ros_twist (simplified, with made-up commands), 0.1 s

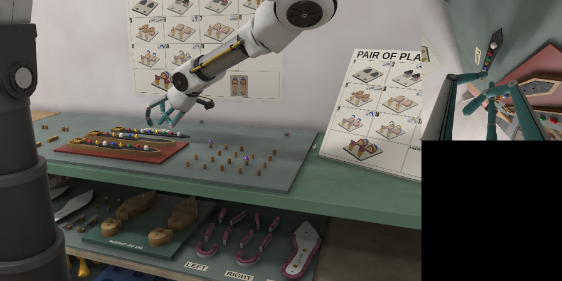R 543 14 53, 32 71 -63, -93 12 -34, 39, tips 0 -17 200, -38 -22 123, -15 8 200. Base. Camera -457 -574 361, 88 37 -30, 38 -93 -3

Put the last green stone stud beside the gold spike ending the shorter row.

twist: {linear: {x: 0.258, y: -0.080, z: -0.002}, angular: {x: -0.51, y: 0.30, z: -0.40}}
gripper: {position: 0.039}
thumb: {thumb_x: 0.000, thumb_y: 0.000, thumb_z: 0.000}
index: {index_x: 0.000, index_y: 0.000, index_z: 0.000}
middle: {middle_x: 0.000, middle_y: 0.000, middle_z: 0.000}
cmd_vel: {linear: {x: 0.000, y: 0.000}, angular: {z: 0.00}}
